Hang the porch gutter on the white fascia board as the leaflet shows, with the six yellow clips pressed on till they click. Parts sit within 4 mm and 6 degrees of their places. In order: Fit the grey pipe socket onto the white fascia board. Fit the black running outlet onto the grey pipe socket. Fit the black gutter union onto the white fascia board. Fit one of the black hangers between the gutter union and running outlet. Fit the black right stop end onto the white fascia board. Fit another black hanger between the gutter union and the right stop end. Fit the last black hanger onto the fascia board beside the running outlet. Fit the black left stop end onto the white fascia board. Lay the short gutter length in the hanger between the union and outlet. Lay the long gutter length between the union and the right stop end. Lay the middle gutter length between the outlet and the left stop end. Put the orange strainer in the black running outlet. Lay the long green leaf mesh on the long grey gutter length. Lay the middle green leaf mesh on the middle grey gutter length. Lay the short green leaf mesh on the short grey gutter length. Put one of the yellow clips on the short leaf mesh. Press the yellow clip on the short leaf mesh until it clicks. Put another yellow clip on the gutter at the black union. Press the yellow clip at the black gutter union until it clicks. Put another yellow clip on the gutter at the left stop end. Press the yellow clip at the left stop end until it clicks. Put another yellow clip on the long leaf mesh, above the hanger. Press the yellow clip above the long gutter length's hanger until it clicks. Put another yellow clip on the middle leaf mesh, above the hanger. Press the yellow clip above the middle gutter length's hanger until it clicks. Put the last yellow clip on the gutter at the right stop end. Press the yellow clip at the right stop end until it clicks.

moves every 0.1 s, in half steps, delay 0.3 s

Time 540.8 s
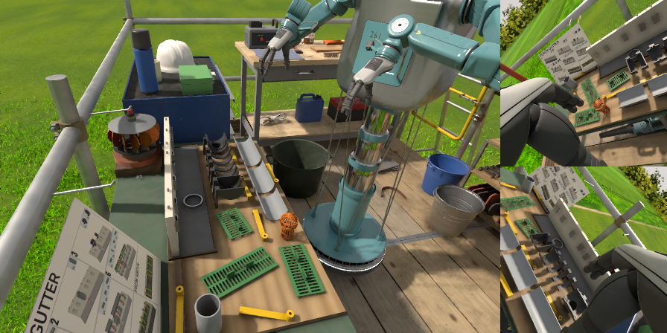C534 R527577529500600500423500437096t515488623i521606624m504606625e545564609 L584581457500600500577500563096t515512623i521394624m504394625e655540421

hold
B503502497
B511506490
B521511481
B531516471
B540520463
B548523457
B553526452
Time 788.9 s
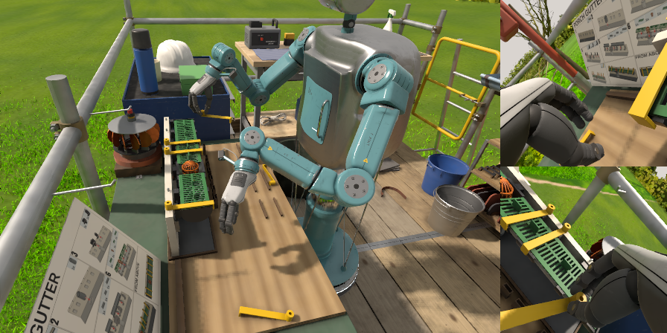C534 R456615513504600500412503452008t516535624i524557626m507560625e510613566 L494635385495597475522526594033t515477625i524429626m506429625e569611396

R420506467497462504500
R426518471500464504500
R440530476500468504500
R459536484499476503500
R480538492499486503500t501514496m499491496
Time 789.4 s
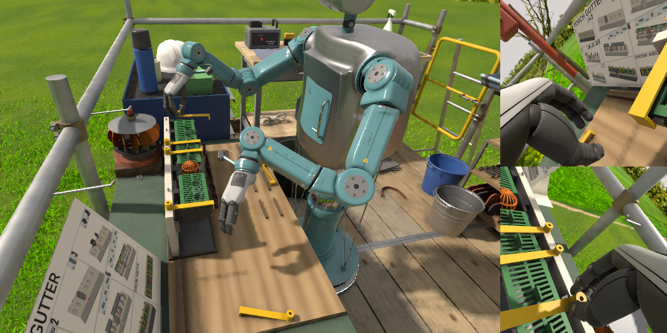C534 R435613504502600500434501425008t516535624i524557626m507560625e499599559 L494635385495597475522526594033t515477625i524429626m506429625e569611396

R495530498499494503500
hold
hold
hold
R500502500500504500500
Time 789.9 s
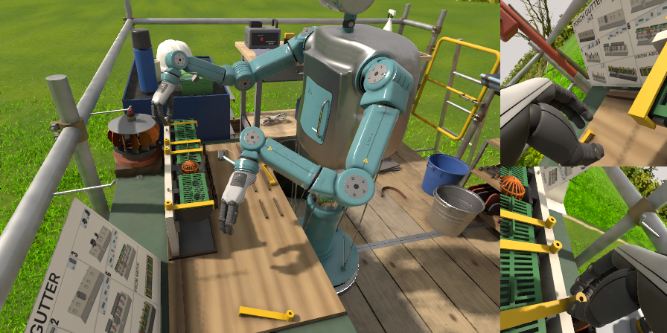C534 R426621500500600500450500414008t516534624i524557626m506559625e496593554 L494635385495597475522526594033t515477625i524429626m506429625e569611396

R499506498501508497500
R499510498501508497500
R501512497
R502512499
R500512500
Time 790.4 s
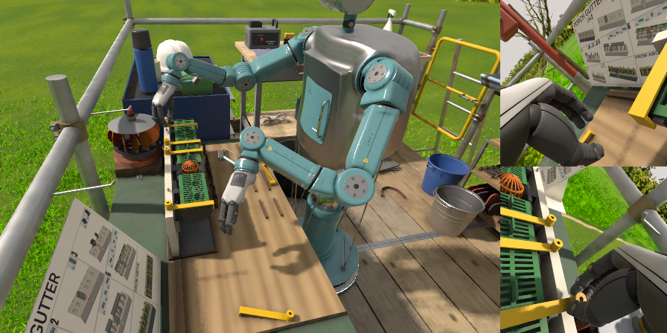C534 R426622500500600500447500415008t516534624i524557626m506559625e496594554 L494635385495597475522526594033t515477625i524429626m506429625e569611396

R500512500
R500512500
R500512500
hold
R500504500
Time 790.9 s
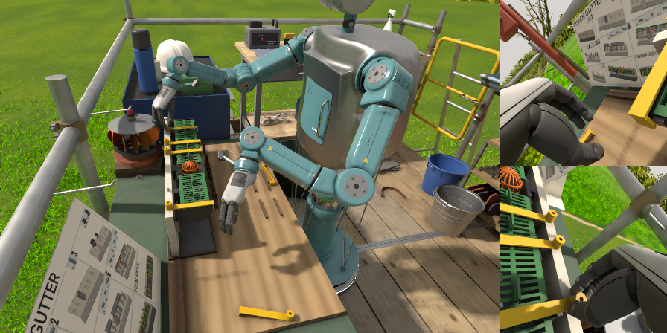C534 R426625500501600500446500416008t516534624i524557626m506559625e497595554 L494635385495597475522526594033t515477625i524429626m506429625e569611396

L500500500
hold
R500500500
hold
hold
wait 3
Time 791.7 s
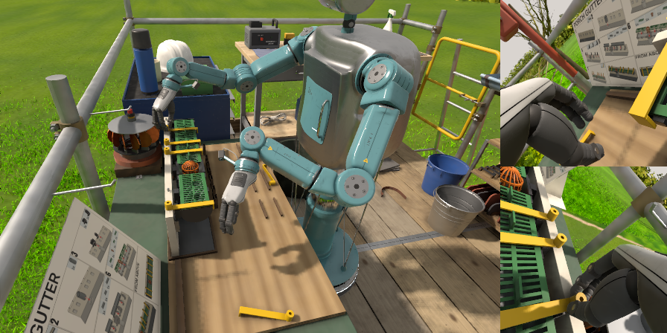C534 R426626500501600500446500416008t516534624i524556626m506559625e497595554 L494635385495597475522526594033t515477625i524429626m506429625e569611396

Rt500508497i499496498m500496498
R500498500t500501500i500499500m500499500
Rt500499500i500501500m500501500
Rt500499500i500502500m500502500
Rt500499500i500502500m500502500
R500498500t500498500i500503500m500503500
R500494500t500494500i500509500m500507500
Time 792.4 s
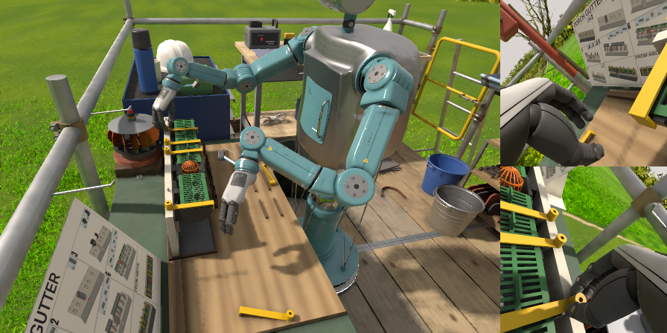C534 R426626500501600500446500416012t515532625i524558626m506560625e497595554 L494635385495597475522526594033t515477625i524429626m506429625e569611396

R500488500i500508500m500505500
R500474500t500497500i500505500
R498462496
R489476485
R482498475501500502500
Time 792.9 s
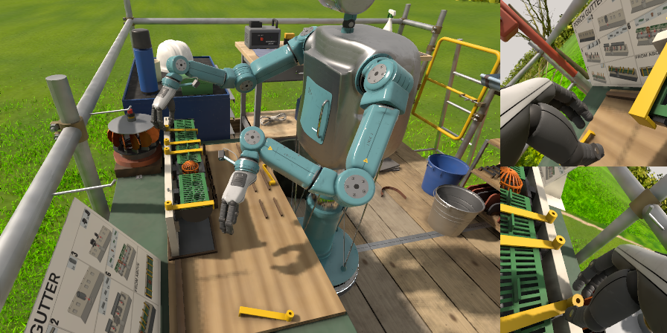C534 R426624500501600500446500416025t515527625i524566626m506567625e497595554 L494635385495597475522526594033t515477625i524429626m506429625e569611396

R486506480
hold
hold
hold
R499510503
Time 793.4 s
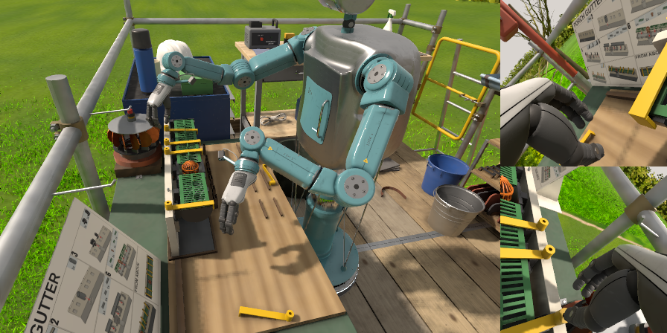C534 R423620496500600500446500416025t515526625i524567626m506567625e495590550 L494635385495597475522526594033t515477625i524429626m506429625e569611396

R499518503
R499522503
R500520500
R502528499
R501534502
R501536502
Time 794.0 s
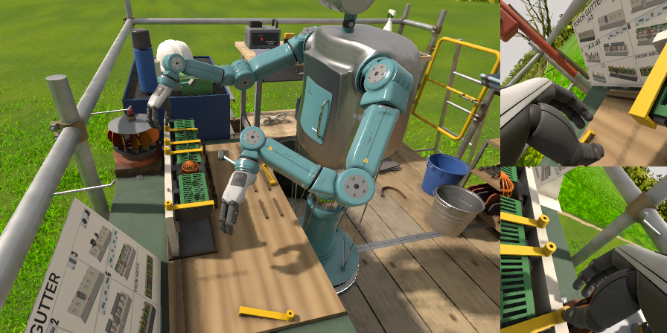C534 R423622496500600500446500416025t515527625i524567626m506567625e495591551 L494635385495597475522526594033t515477625i524429626m506429625e569611396

R501530502t500501500 L496502500
R501512502
R501492502
R500488500t501500500
R500490500
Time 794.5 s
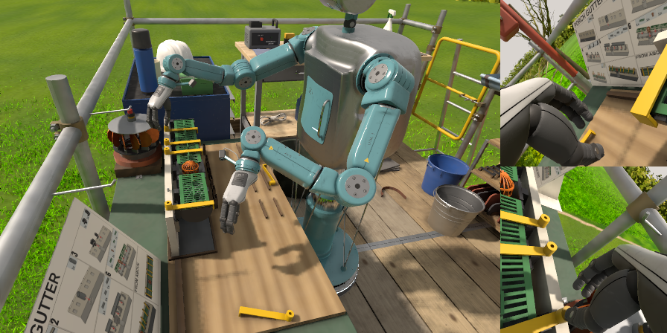C534 R423622496499600500446500416025t515527624i524567626m506567625e495590550 L494635385495597475522526594033t515477625i524429626m506429625e569611396

hold
Rt500499500
hold
R500496500t500496500i500504500m500504500 L501490497502496499500
R500492500t500496500 L499468494504490500500
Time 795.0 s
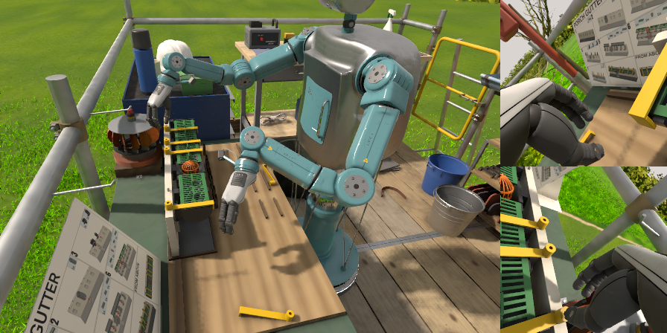C534 R423621496500600500446500416024t515527624i524567626m506567625e495590550 L494635385495597475522526594033t515477625i524429626m506429625e569611396

R503488501498500501500 L496452486505484502500e470524545
R520478506496500502500 L499448461508476503500e462538573
R542472513493500503500e513536542 L511456435512468501500e457526569
R570476518488500508500e528558569 L523474418512466501500e464510546
R596490521485498510500 L534500413512466503500e478506533
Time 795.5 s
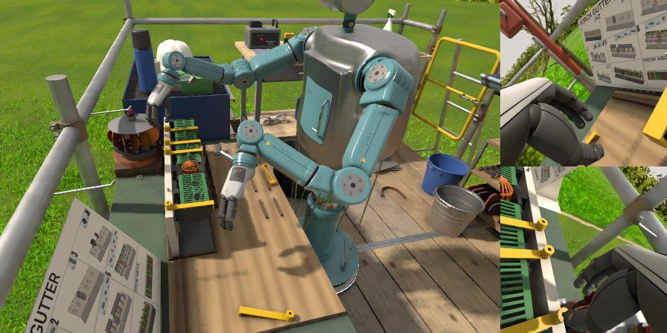C534 R423619496500600500446500416032t515523624i524570626m506570625e495590551 L493629384495597477516524596033t515477625i524429626m506429625e566612400

R609498524484498508500 L547518418511466504500e490510529
R607502524484500508500 L560530425509466505500e495514531
R597510518486500507500 L567540435509466505500e505516524
R583516511487498506500 L573544443510466506500e517514507
R563516508489498505500 L574548451508466507500e522516505
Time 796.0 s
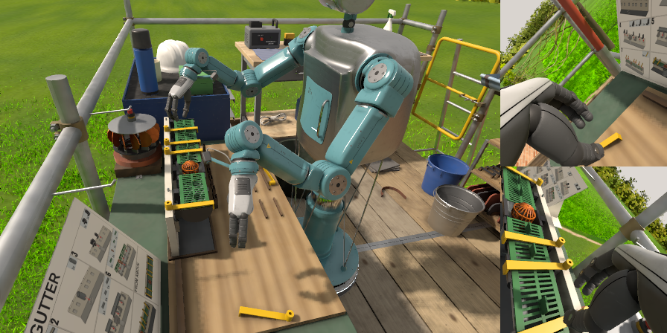C534 R443614501492599489447486417033t515523624i524571626m506571625e504606567 L500624364498599488486511598033t515477625i524429626m506429625e558617412

R547512506493500503500 L575552458508466507500e522516505
R525508506 L571558464508466507500
R507504501 L567562468508466507500
L553564477506470508500
L539562484505474506500
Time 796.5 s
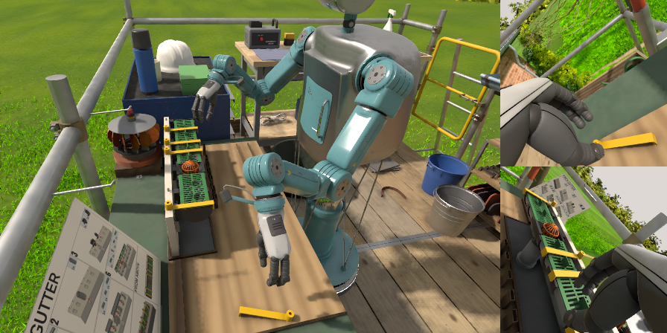C534 R462617503486597478448474418033t515523624i524571626m506571625e519619577 L519636350494600497456501590033t515477625i524429626m506429625e562621416

L523552492503482505500
L509538496502490504500
L502520499
L498506501500498500500
hold
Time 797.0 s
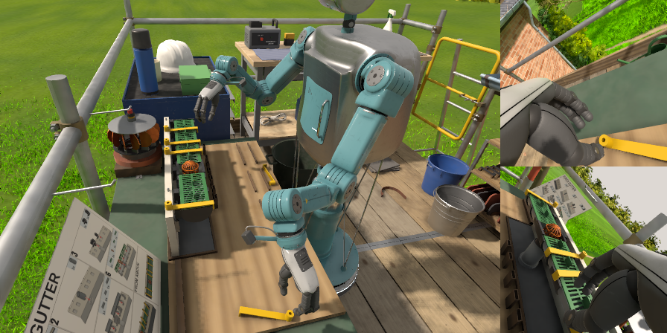C534 R463618504486597478448474419033t515523624i524571626m506571625e520619577 L531652345488599501436492576033t515477625i524429626m506429625e567623417

hold
hold
L500514500
L500530500499502498500
L500536500
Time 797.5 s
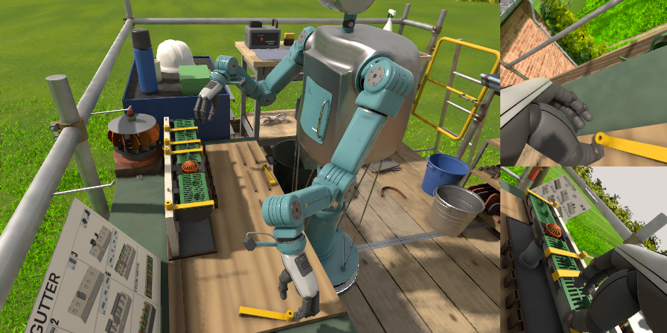C534 R463618504486597478448474419033t515523624i524571626m506571625e520619577 L531655345488599501434491575033t515477625i524429626m506429625e567624418

L500534500
L500530500
L500524500
L500514500
hold
